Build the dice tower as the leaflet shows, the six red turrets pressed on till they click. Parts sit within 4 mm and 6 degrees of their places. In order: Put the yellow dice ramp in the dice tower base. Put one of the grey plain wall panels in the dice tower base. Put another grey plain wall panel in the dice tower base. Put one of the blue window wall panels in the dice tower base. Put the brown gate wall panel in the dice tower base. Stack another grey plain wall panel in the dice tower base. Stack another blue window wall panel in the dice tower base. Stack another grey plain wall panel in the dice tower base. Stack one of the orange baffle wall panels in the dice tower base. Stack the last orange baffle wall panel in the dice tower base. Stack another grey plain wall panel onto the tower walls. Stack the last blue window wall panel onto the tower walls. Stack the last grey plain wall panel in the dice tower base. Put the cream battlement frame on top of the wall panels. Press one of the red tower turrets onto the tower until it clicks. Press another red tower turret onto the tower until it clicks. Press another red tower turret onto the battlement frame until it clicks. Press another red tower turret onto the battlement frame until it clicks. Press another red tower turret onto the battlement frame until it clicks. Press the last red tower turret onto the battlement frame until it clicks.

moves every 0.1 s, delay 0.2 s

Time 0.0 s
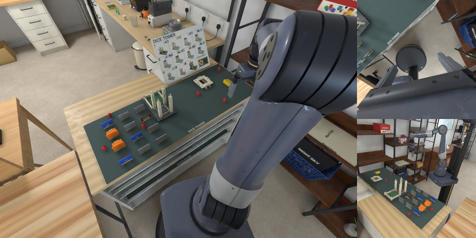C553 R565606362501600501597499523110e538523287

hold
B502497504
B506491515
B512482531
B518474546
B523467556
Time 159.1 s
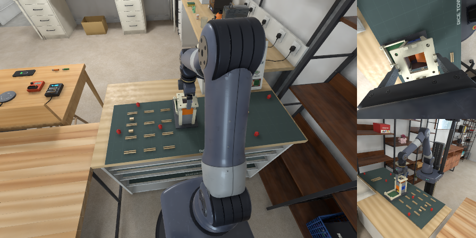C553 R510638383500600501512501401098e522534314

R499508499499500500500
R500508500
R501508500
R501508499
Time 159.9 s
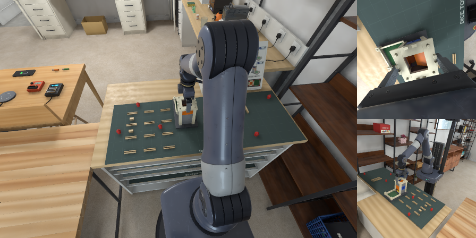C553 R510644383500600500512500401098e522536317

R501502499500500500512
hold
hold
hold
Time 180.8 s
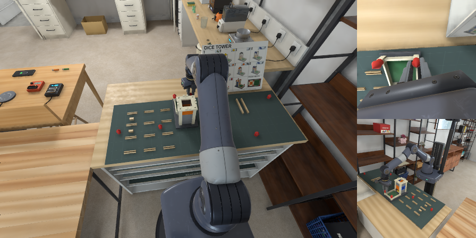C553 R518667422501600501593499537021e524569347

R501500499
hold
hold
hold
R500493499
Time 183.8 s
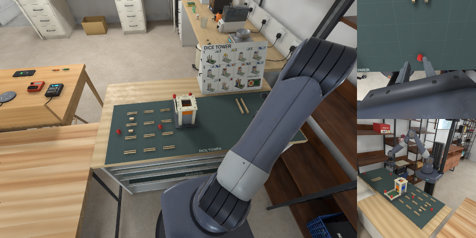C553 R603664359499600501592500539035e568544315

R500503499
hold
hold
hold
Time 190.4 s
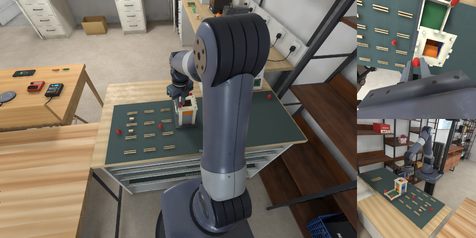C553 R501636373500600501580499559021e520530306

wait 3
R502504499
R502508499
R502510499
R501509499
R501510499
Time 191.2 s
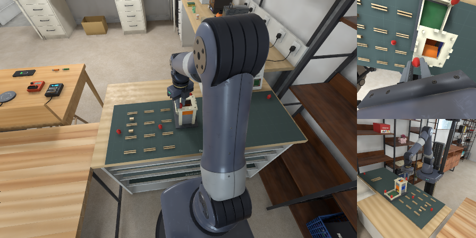C553 R502637373500600501580499559021e520530307

R501510499
R501513499
R501515499
hold
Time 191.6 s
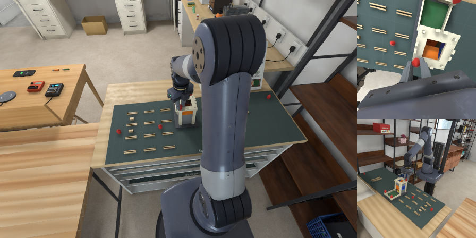C553 R502640373500600501580499559021e519531308

hold
hold
R501508499
R501503499
R501500499
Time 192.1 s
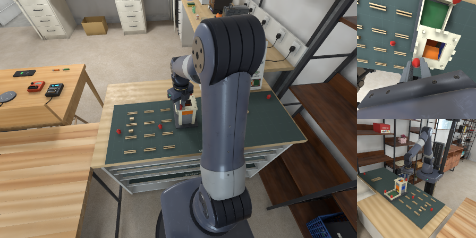C553 R502640374500600502580499559021e519531309

R501498499
R501497499
hold
hold
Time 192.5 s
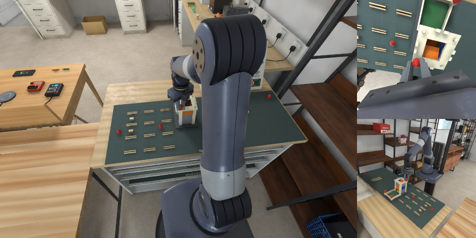C553 R502640373500600501580499559021e520531308

R501497499500500500515
hold
hold
hold
hold
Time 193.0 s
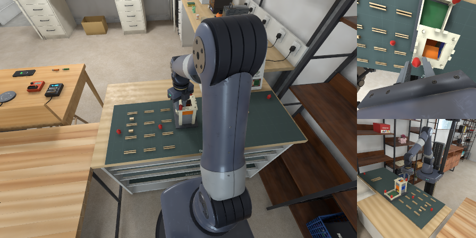C553 R502639373500600501580499559035e520531308

hold
R500493500
R499486500
R493479498500501500500
R485477497500503500500
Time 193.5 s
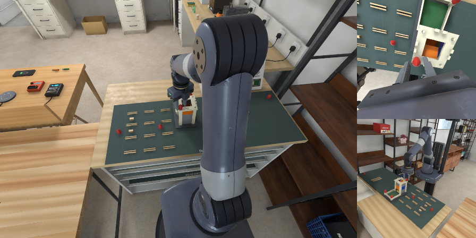C553 R502637373500600501580499559036e520530307

R472485496500511500500
R462499495500519500500
R459517494500524500500
R462531495500528500500
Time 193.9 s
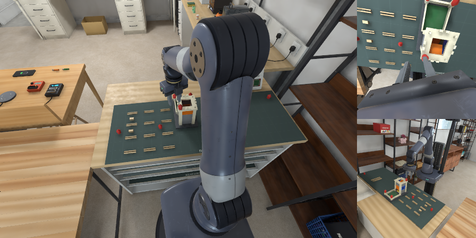C553 R493630372500600501587499550036e518529304

R470542495500529500500
R478547496500529501500
R486549497500525501500
R491548498501520501500
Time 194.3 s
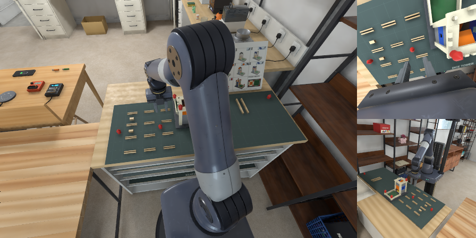C553 R478645370501600501599499511036e509534310

R496540498501511501500
R499530498
R501518499
R501510499500500500500
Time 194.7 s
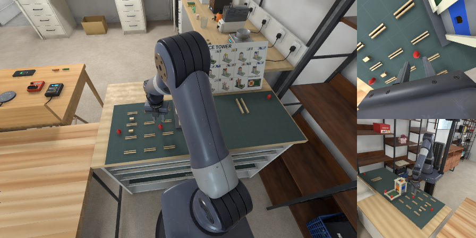C553 R474664369500600501599500487036e502542319

hold
hold
hold
hold
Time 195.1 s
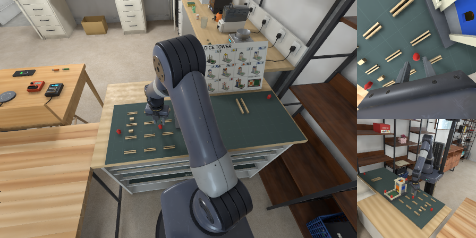C553 R474668369500600501599500487036e500545322

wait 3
R501506500
R501512500
R501517500
R501518500
R501514499
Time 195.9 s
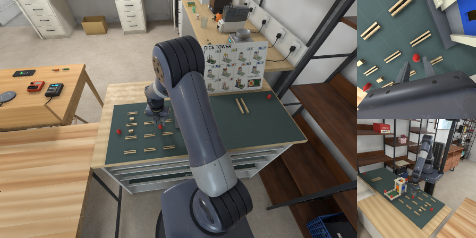C553 R474670369500600501599500487036e500547323

R501508499
R501503499
hold
hold
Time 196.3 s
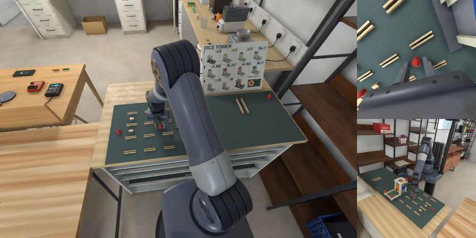C553 R474676369500600501599500487036e498550326

R501499500500500500465
hold
hold
hold
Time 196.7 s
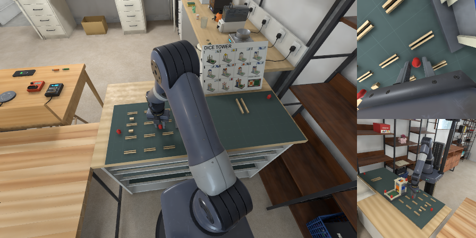C553 R474677369500600501599500487029e498550326

hold
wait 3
R501493499
R501484499
R502470501500501500500
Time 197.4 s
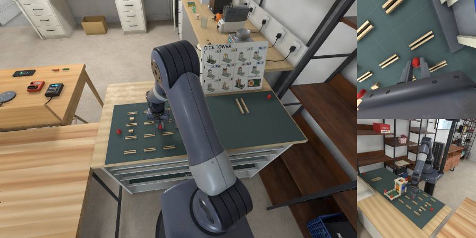C553 R474677369500600501599500487021e498550326

R504459503500503500500
R507452506500506500500
R511451508500508500500
R516452513500509500500
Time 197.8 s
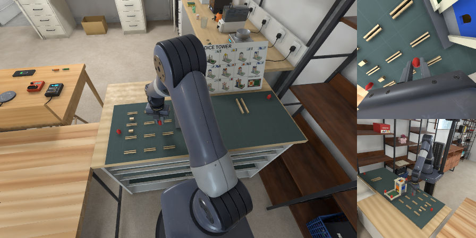C553 R475665370500600501599500485021e502544321

R520454517500510500500
R526459521500510500500
R530465525500509500500
R533475527500508500500
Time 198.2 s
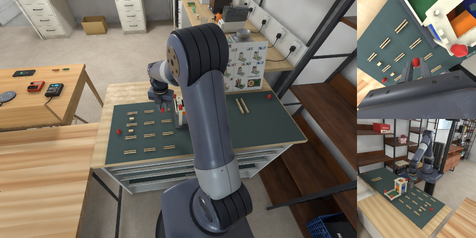C553 R481644376500600501596500472021e509536314

R534484528500506500500
R528497523
R519507515
R510509507
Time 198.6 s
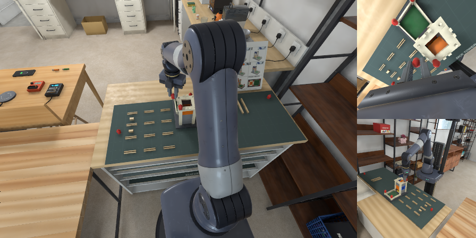C553 R495633387500600501592501461021e516536315

R504506502
R501503500
hold
hold
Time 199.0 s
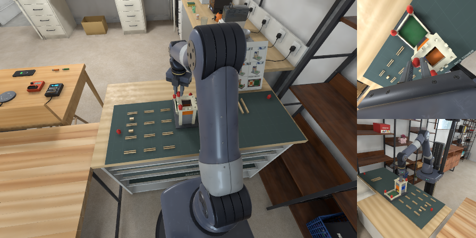C553 R500636392500600501592500461021e518538319

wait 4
R501503498
R501507498500499500500
R501509498
R501509499
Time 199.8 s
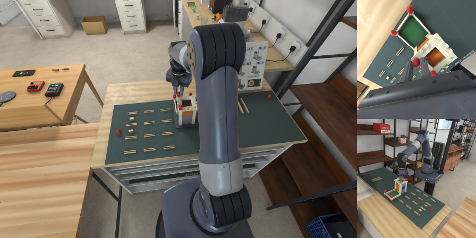C553 R500636391500600501592500461021e518538319

R501509500
R501511500
R501514499
R501516499
